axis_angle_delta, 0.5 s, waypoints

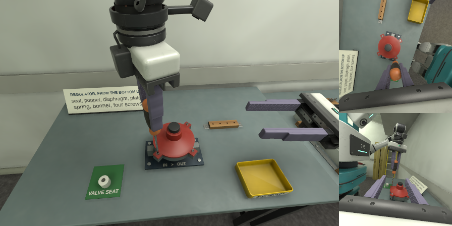R 374 -201 240, 0 100 0, 100 0 0, 70. L 367 36 247, 0 0 -100, -89 -46 0, 29. Base. Head 0 46. Camera 150 0 488, 70 0 -72, 0 -100 0

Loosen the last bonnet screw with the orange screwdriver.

right position: 0.1 0.0 0.0; rotation: -0.80 -0.35 0.48 0.3
left position: -0.2 -0.1 -0.3; rotation: 0.00 0.00 1.00 67.0; gripper: 0.0
base: 0.0 0.0 0.0
head: -0.1 0.0
